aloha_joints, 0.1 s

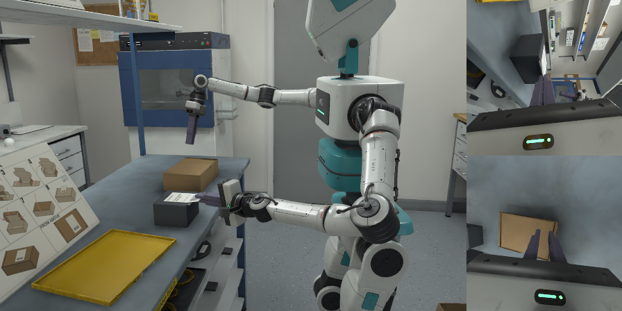R joints 84 43 -63 56 83 -93 25, 628 -354 1032, 19 22 -96, -22 -94 -26, 22. L joints 21 56 -49 110 -9 -1 156, 540 121 961, 72 -68 -14, 16 -3 99, 0. Torso joints 395. Base. Camera 411 1243 1400, 2 -96 -26, -100 -1 -3
[0.367, 0.970, -0.847, 1.927, -0.164, -0.010, 2.725, 0.00, 1.459, 0.747, -1.096, 0.975, 1.455, -1.615, 0.444, 0.17, 0.395, 0.000, 0.000, 0.000]

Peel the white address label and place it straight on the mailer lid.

[0.384, 0.977, -0.869, 1.928, -0.157, -0.020, 2.730, 0.01, 1.460, 0.745, -1.097, 0.970, 1.454, -1.615, 0.442, 0.17, 0.395, 0.000, 0.000, 0.000]
